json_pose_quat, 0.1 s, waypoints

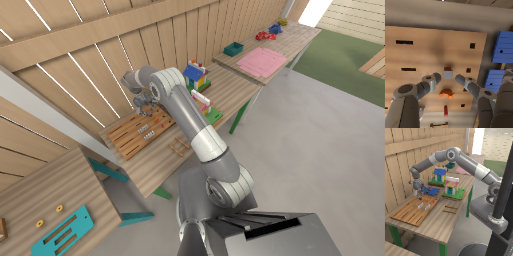R 677 337 77, 4 -6 -100, 56 -82 8, 32, tips 0 -30 175, 30 123 158, 0 25 177, -30 123 158. Base. Camera 8 143 813, 53 -11 -84, -20 -98 0
{"arm": {"position": [0.677, 0.337, 0.077], "rotation": [0.037, 0.955, 0.294, 0.012], "gripper": 0.032, "thumb": [0.000, -0.030, 0.175], "index": [0.030, 0.123, 0.158], "middle": [0.000, 0.025, 0.177], "ring": [-0.030, 0.123, 0.158]}, "base": [0.000, 0.000, 0.000]}

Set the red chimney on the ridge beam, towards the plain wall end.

{"arm": {"position": [0.677, 0.337, 0.072], "rotation": [0.038, 0.956, 0.289, 0.011], "gripper": 0.024, "thumb": [0.000, -0.023, 0.176], "index": [0.030, 0.125, 0.157], "middle": [0.000, 0.017, 0.178], "ring": [-0.030, 0.124, 0.157]}}
